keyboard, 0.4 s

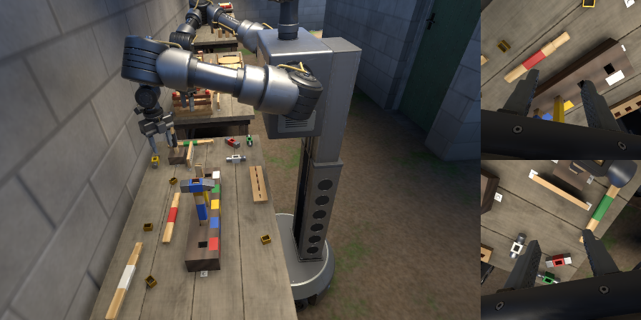R -276 521 1147, -3 100 -2, -70 -1 72, 52. L -324 532 826, 0 100 0, 73 0 68, 54. Base. Camera 818, -3 59 80, 100 5 0

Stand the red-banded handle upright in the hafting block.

R> a10 f70 w56 k2 e12 j4 L> d3 f90 s31 e16
